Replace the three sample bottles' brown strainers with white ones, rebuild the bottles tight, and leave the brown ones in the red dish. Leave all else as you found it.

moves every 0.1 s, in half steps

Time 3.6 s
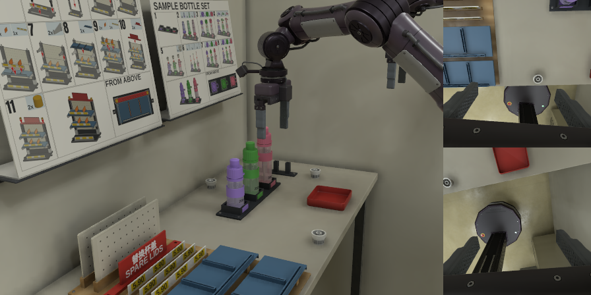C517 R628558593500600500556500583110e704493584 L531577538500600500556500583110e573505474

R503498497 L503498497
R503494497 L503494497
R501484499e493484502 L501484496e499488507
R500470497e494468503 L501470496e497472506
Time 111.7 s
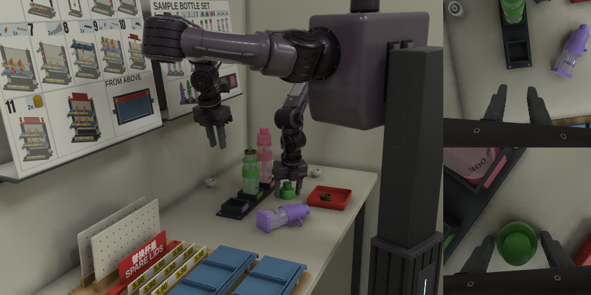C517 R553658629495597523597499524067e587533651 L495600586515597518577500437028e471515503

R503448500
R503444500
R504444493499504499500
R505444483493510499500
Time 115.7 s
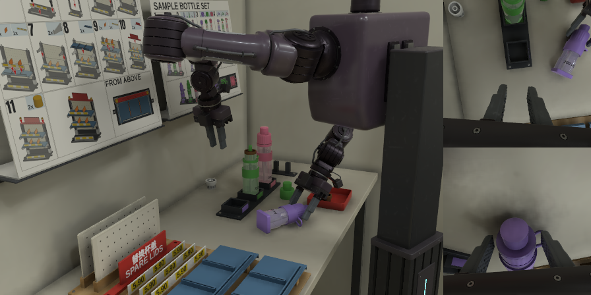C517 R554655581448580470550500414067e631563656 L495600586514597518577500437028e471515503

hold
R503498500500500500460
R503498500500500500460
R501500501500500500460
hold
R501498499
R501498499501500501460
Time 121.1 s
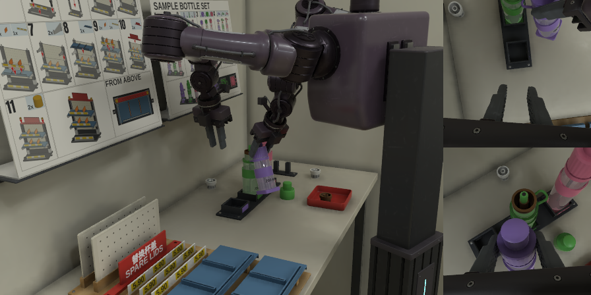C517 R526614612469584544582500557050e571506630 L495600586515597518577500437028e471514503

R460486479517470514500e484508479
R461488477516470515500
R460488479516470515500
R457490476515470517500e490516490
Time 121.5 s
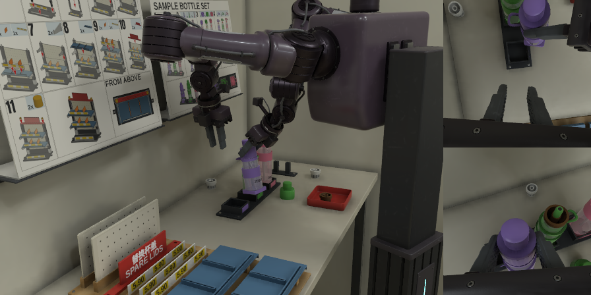C517 R515612607448572545565500576050e567506624 L495600586515597518577500437028e471514503

R457492473513470518500e496536513
R460500476512472517500e499540518
R463508478510472518500e499532513
R477518484508480515500e497524503
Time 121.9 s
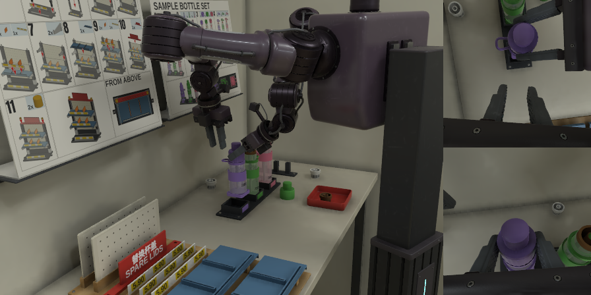C517 R506613602430560538548500588050e566514626 L495600586515597518577500437028e471514503

R493526490503488508500
R500526494502494504500
R503518497501498501500
R504510498
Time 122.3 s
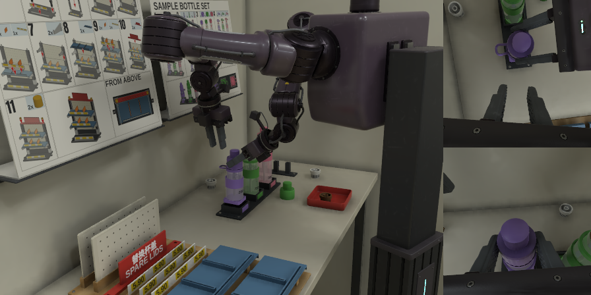C517 R505618601427558536544500590050e565517625 L495600586515597518577500437028e471514503

R506502500
hold
hold
hold
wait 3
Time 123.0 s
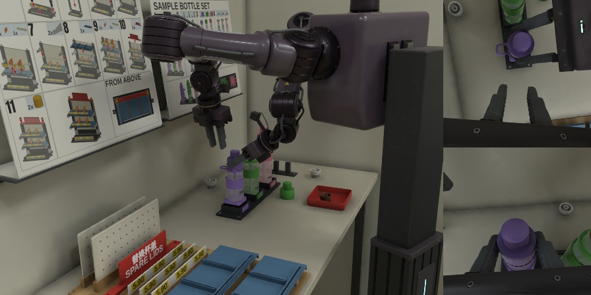C517 R505618601427558536544500590050e565517625 L495600586515597518577500437028e471514503

hold
R506498500
R507500501
R506504500e503506506
R504506498e505516513
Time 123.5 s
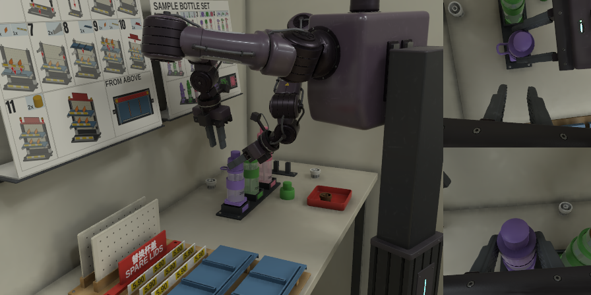C517 R506619601427558536544500590050e565518625 L495600586515597518577500437028e471514503

R503508500e506518514
R503508500e503514508
R503508500e501506501
R504506498e499504499
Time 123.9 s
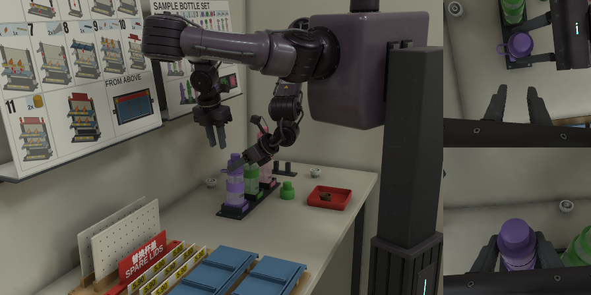C517 R505621602427558536544500590050e566522627 L495600586515597518577500437028e471514503

R504502498
R504500498
hold
hold
R503504500
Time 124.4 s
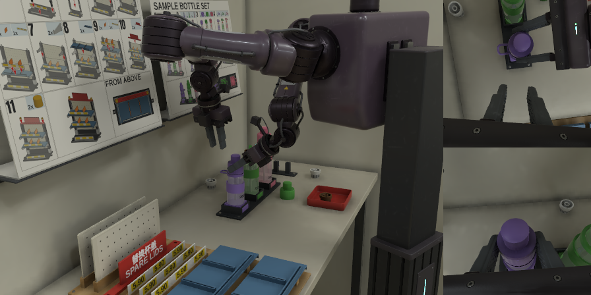C517 R506622602427558536544500590050e566522627 L495600586515597518577500437028e471514503

R503512500
R504514498
R504512498
hold
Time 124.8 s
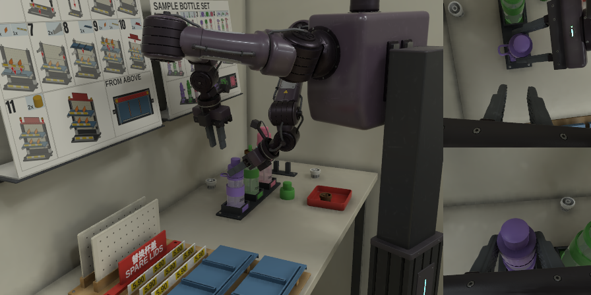C517 R506625602427558536544500590050e565524626 L495600586515597518577500437028e471514503

hold
hold
R503498500500500500517
hold
hold
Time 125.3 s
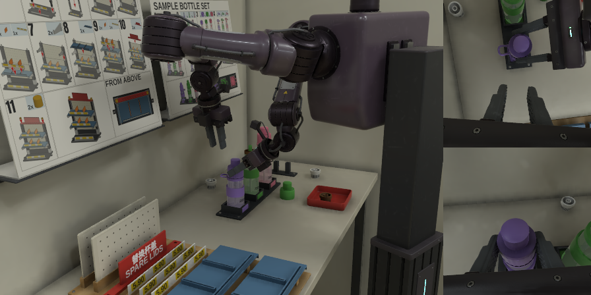C517 R505625602427558536544500590050e565524626 L495600586515597518577500437028e471514503

hold
hold
hold
hold
hold
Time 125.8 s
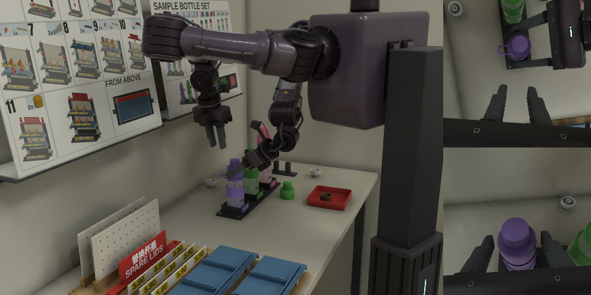C517 R505625602427558536544500590067e565524626 L495600586515597518577500437028e471514503

R506478500 L503498500500500500540
R506456500 L503498500500500500540
R503446500 L504498498500500500540
R504446498 L504498498500500500540
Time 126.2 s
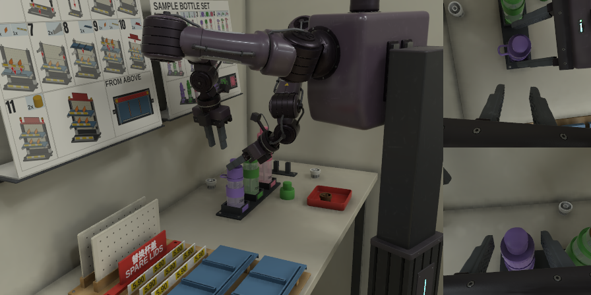C517 R506619602427558536544500590067e566519628 L495600586515597518577500437035e471514503

R506448500498504496500 L504498498500500500527
R509452503495510490500 L503498500
R523456511491516486500
R540462519488522481500e520470519
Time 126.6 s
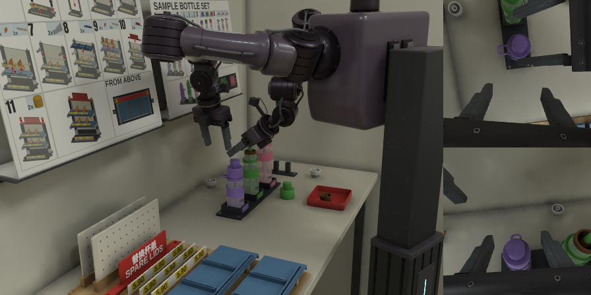C517 R507608602432563538549500587067e570514632 L495600586515597518577500437068e471514503

R555478530485526478500e520456511
R563496532482526478500e521448506
R567510533484524479500e523448505
R569516532482524481500e529468519 L506500503500498500500
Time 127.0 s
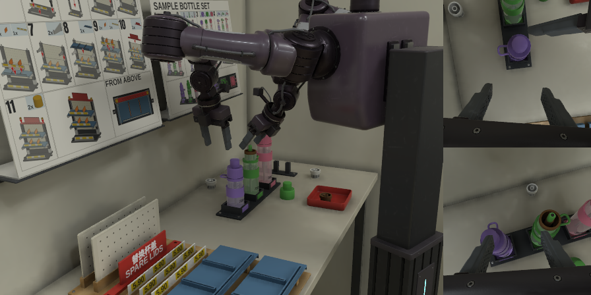C517 R521606610454579540566500575067e574503634 L495600586515597518577500437069e471514503

R569518532480526481500 L515508514499490501500
R570518536480526481500 L525514526497482503500
R572518535478524482500 L528518532496474504500
R573518533478524482500 L528518532496468504500
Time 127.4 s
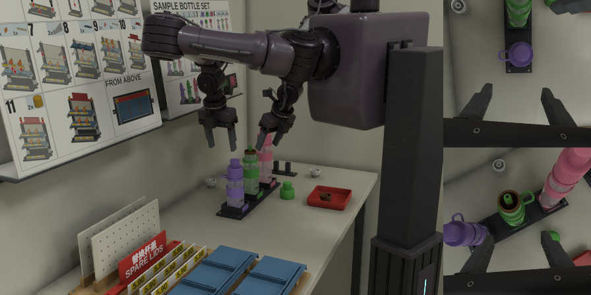C517 R533609616471589536578500563067e584503644 L498602590512598518583500445069e470514511

R574518532477526484500 L525514526494466503500
R573516530477526487500 L522512521494466503500
R574516532477524487500e585526556 L519512518494464503500
R577516535476524488500e598526551 L516510518493464502500
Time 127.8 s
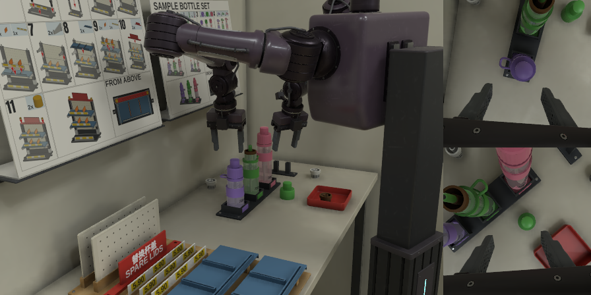C517 R551614624489597521589500545067e600506655 L503606596504599516596500471069e469513523

R579516536474524489500 L515510517493466502500e507494554
R577516535474524489500 L516510515493466502500
R567512528479520494500 L516510512493466502500
R552510521484516496500 L512514508494466500500
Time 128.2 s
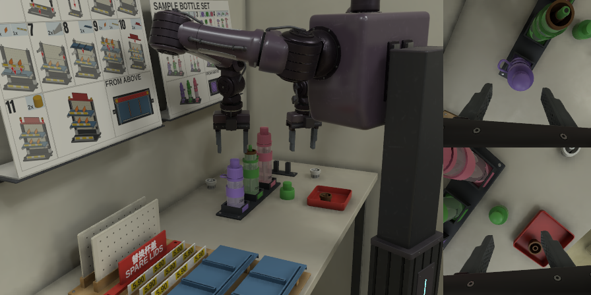C517 R567617632498600504596501529067e623510662 L506609600500599510600500498069e471513533

R527504509491508497500 L507516504494466500500
L504516501494464500500
L503518500493464499500
R499498499501500499500 L501518499494466497500
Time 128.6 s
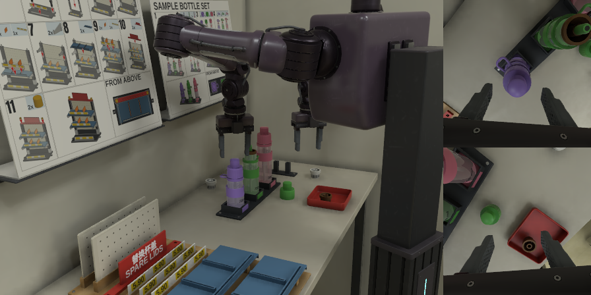C517 R571618633499600500597501525067e628511663 L507612601498600506598501521069e472516540

L503516497494466497500
L503514497494468497500e506510520
L504512498496474499500e505506515
L503508497496480499500e503506511
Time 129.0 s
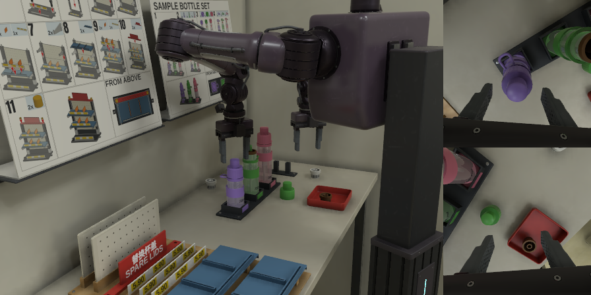C517 R570618634499600500597500525067e627511663 L507616601499600501589500547069e473518543

L501504496499488499500
hold
hold
hold
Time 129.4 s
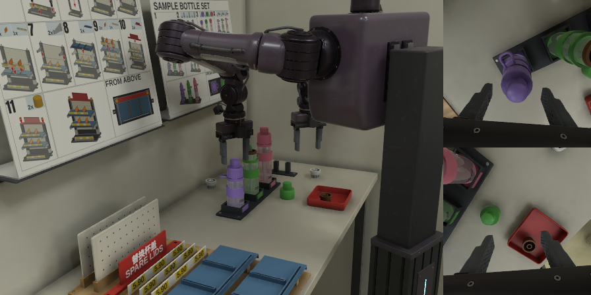C517 R570618634499600500597500525067e627511663 L507617601500600500586500551069e473519543

hold
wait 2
R499500499
hold
hold
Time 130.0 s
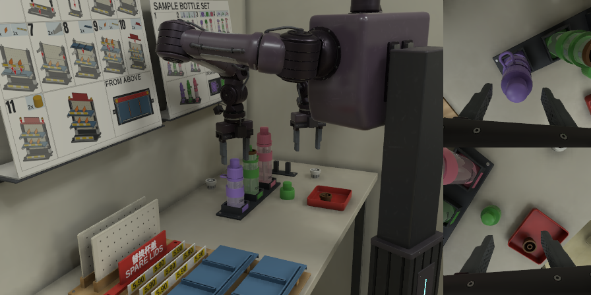C517 R570618634499600500597500525067e627511663 L507617601500600500586500551069e473519543

hold
L501518499
L500538500
L501550499
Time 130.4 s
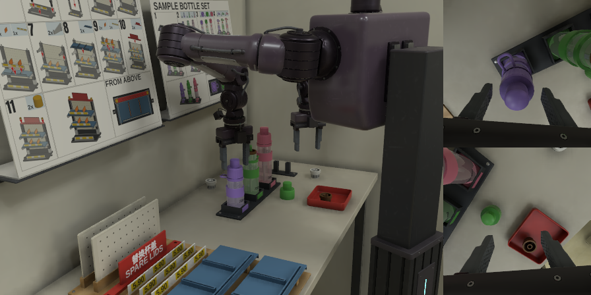C517 R570618634499600500597500525067e627511663 L507621601500600500586500551069e473521544

L500554497
L500548497
L500536497500506500500e505514513
L501518499500530500500e505500513
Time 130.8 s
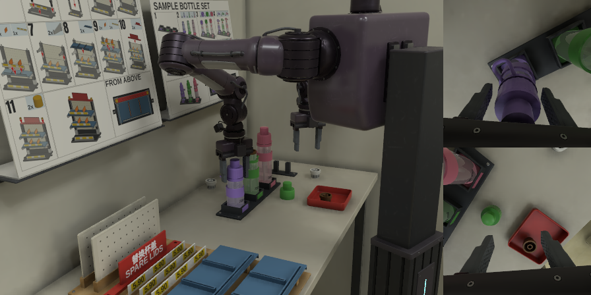C517 R570618634500600500597500525067e627511663 L507632600500600499588500547069e473526546

L501504499500558500500e506486514
L501498499500570500500
L501498499500574500500
L501498499500582500500
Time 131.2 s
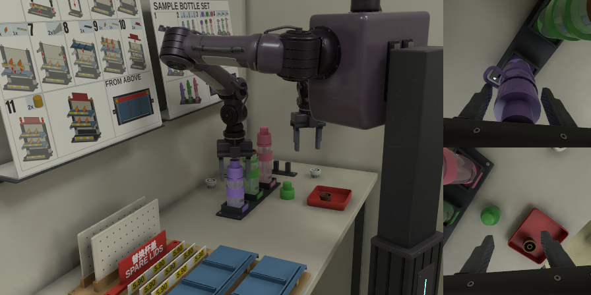C517 R570618634499600500597500525067e627511663 L507632601500600499600500494069e474523548

R501498499 L501498499500588500500
L503500497500590500500
L501498499500590500500e503494506
L500498497500588500500
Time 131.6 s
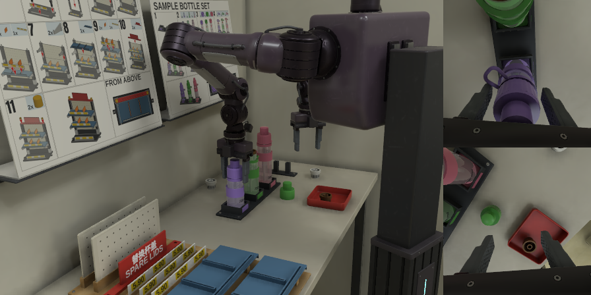C517 R570618634499600500597500525067e627511663 L507632601500600499574500433069e475521549

L500498497500582500500e499506499
L501498499500570500500
L501500499500558500500
L501500499500544500500
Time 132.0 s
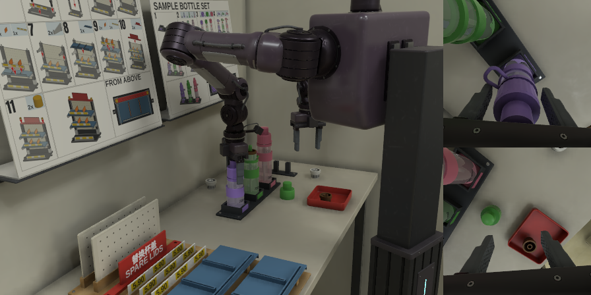C517 R570618634499600500597500525067e627511663 L507632601500600500532500405069e475520549

L501498499500530500500
L501498499500516500500
hold
hold
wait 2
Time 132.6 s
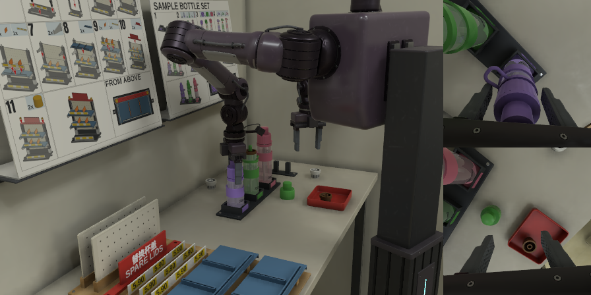C517 R570618634499600500597500525067e627511663 L507632601500600499522500403069e475520550

L500498497
hold
L500500497
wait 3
L501492499500490500500
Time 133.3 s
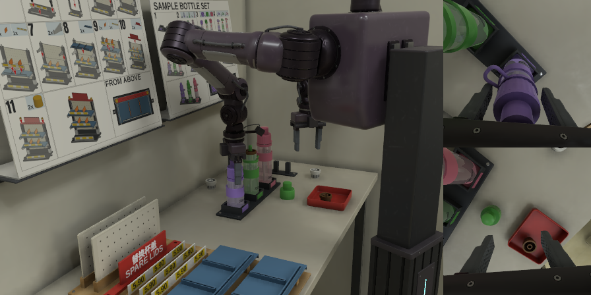C517 R570618634499600500597500525067e627511663 L507632601500600499522500403069e475520550

L501484499500478500500
L501478499500480500500
L501476499500488500500
L503484497
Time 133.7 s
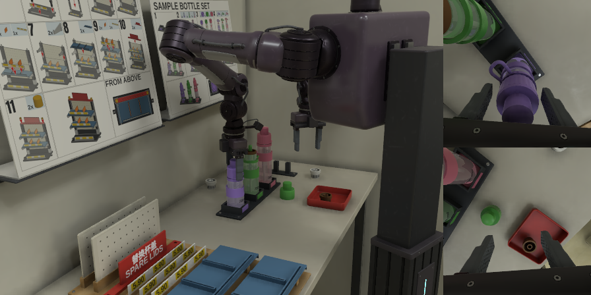C517 R570618634499600500597500525067e627511663 L507628601500600499535499406069e475519548

hold
L501498499
hold
L500498500501500501460
L501498499501500501460
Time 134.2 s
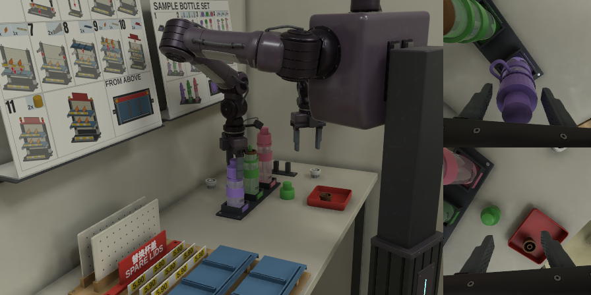C517 R570618634499600500597500525067e627511663 L507628601499600499535500406069e474518548

L501498499500500500460
L500498497500500500460
L501500499500500500460
L501500499500500500490
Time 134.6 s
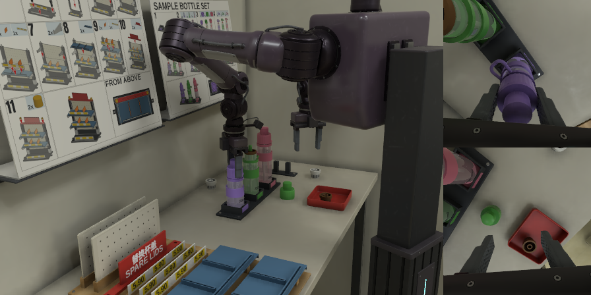C517 R570618634499600500597500525067e627511663 L507628601499600499535500406050e474518548

L501500499500504500490
L501500499500524500490
L501500499500548500500
L501500499500560500500e506484508
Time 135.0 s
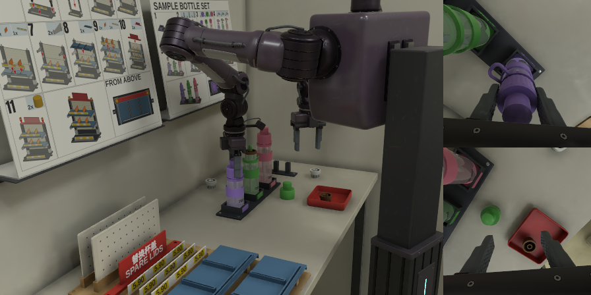C517 R570618634499600500597500525067e627511663 L507627601499600500514500401051e475517548

L498500496500560500500
L500500497500540500500
hold
L503498497
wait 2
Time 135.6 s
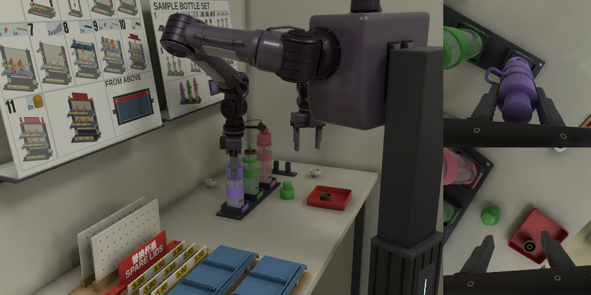C517 R570618634499600500597500525067e627511663 L507628601499600500494500400049e476515549

hold
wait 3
L503498497499506499517
hold
hold
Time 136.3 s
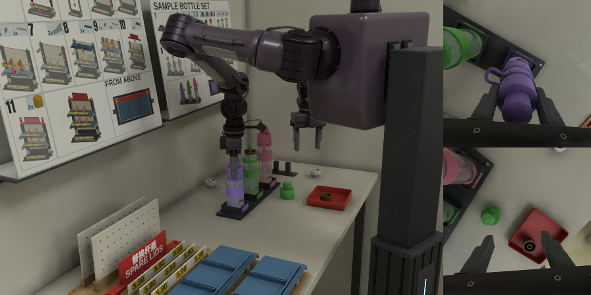C517 R570618634499600500597500525067e627511663 L507628601499600500493500400049e476515549

L503498497500506500500
hold
hold
hold
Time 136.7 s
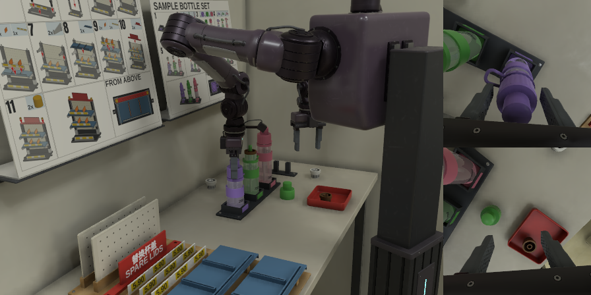C517 R570618634499600500597501525067e627511663 L507627601499600500491500400066e476515549

hold
hold
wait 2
L503480497
L503460497
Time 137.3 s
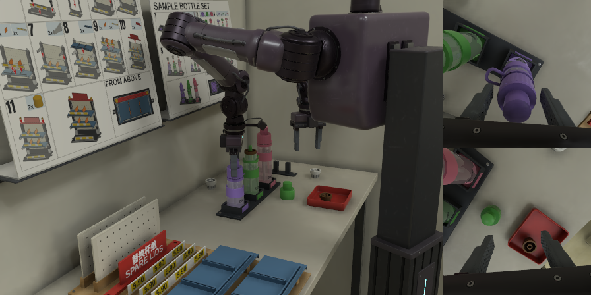C517 R570618634500600500597500525067e627511663 L507625601499600500491500400066e476514549

L501448499
L501446499
L501450499
L500460497e504474493
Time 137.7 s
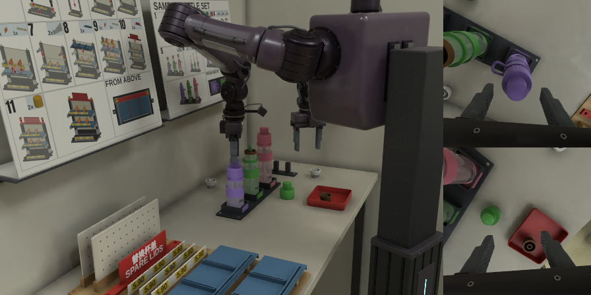C517 R570618634499600500597500525067e627511663 L507615601499600500491500400066e475509545

L501476499
hold
hold
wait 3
L499500499
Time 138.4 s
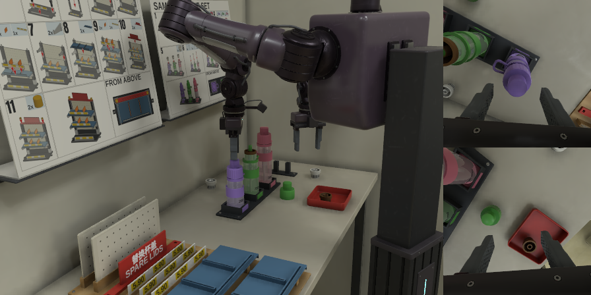C517 R570618634499600500597500525067e627511663 L507612601499600500491500400066e476506544

hold
hold
hold
L503474500500500500462
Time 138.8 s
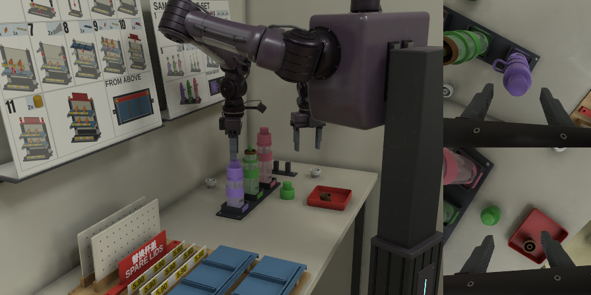C517 R570618634499600500597500525067e627511663 L507612601500600499491499400066e476506544

L506452505
L512452517
L521466531
L530484550
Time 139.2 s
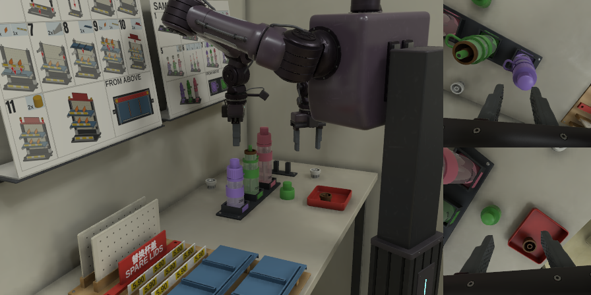C517 R570618633499600500597500525067e627511663 L510603606499600500491500400031e478502546

L539502570
L543510577e543508579
L543508577e547508575
L536506561
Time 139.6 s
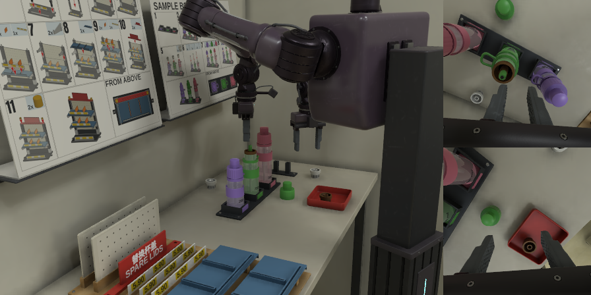C517 R570618634500600500597500525067e627511663 L519605623499600499491499400028e486504562

L527504542
L513502518
hold
hold
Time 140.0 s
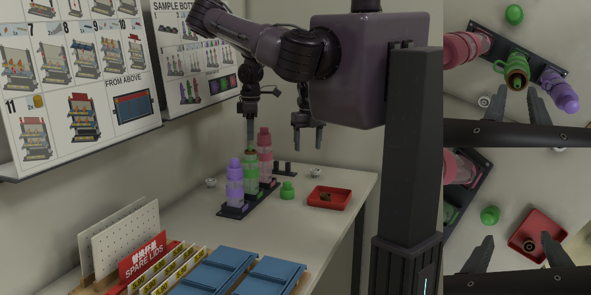C517 R570618634499600500597501525067e627511663 L521605627499600499491499400028e490505567

hold
hold
L501498499
L501512499
L500534497
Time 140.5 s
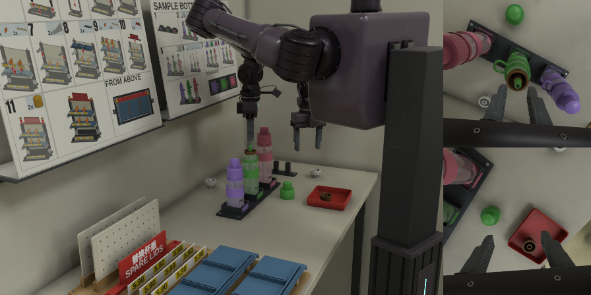C517 R570618634499600500597501525067e627511663 L521606628499600499491499400028e490506568

L498546496
L497540497
L500526497
L500510497
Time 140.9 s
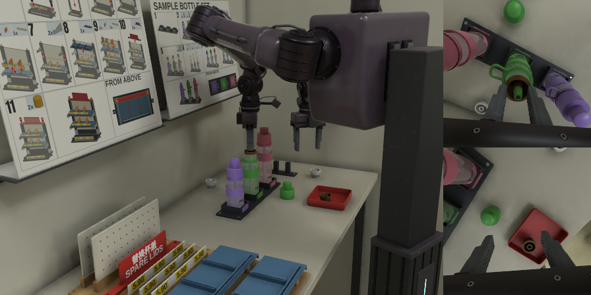C517 R570618634499600500597501525067e627511663 L521614628500600499491499400028e490511569

hold
hold
hold
hold
hold
